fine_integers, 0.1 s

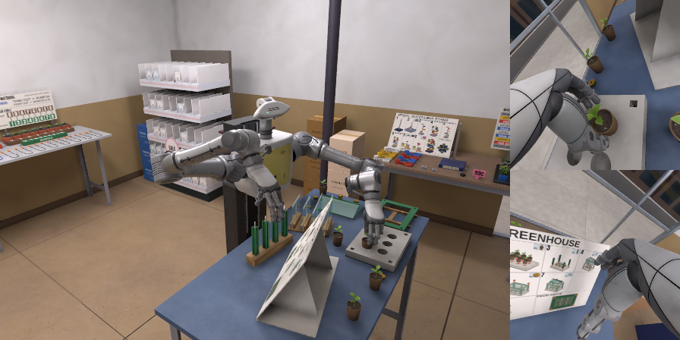R 521 -455 322, 0 0 -100, 98 -20 0, 104, tips 9 -10 133, 25 112 135, 6 113 135, -11 113 131. L 655 -20 79, -2 -3 -100, -74 67 -1, 57, tips 13 -14 134, 26 -87 136, 7 -88 135, -11 -44 71. Base. Camera 1210 -1159 851, -68 63 -37, 69 73 -2
52083,-45548,32228,-24271,-19897,-32,10370,876,-999,13307,2487,11226,13492,649,11269,13534,-1137,11309,13134,65543,-2049,7891,12568,-28493,366,5730,1258,-1402,13406,2610,-8745,13568,686,-8759,13509,-1101,-4357,7091,0,0,0

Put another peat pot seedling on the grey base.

52045,-45546,32221,-24272,-19895,-33,10370,877,-993,13308,2491,11221,13493,655,11266,13535,-1140,11305,13136,65072,-2275,12133,12309,-28596,352,5783,1264,-1351,13408,2608,-8706,13568,680,-8697,13505,-1104,-4379,7066,-1,0,0
